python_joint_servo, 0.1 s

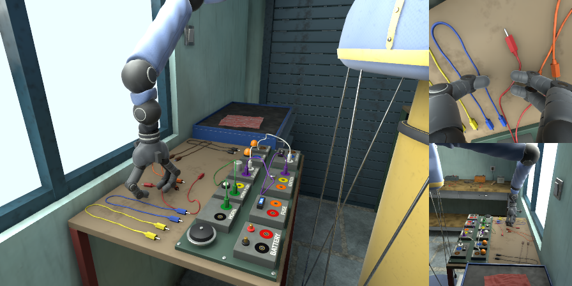R joints 81 25 -122 91 -54 -10 -61, 714 -131 16, 0 -1 -100, -80 -60 0, 38, tips 0 -31 159, 15 27 160, -15 31 160. Torso joints 927. Base. Camera 600 581 453, -10 -93 -36, -99 10 1
arm.servo_j([1.409, 0.443, -2.133, 1.592, -0.947, -0.168, -1.070])
arm.gripper.move(0.038)
arm.move_thumb(0.000, -0.031, 0.159)
arm.move_index(0.015, 0.027, 0.160)
arm.move_middle(-0.015, 0.031, 0.160)
torso.move(0.927)
base.move(0.000, 0.000, 0.000)

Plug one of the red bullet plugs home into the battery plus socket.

arm.servo_j([1.412, 0.444, -2.132, 1.595, -0.949, -0.167, -1.068])
arm.gripper.move(0.041)
arm.move_thumb(0.000, -0.033, 0.159)
arm.move_index(0.015, 0.031, 0.160)
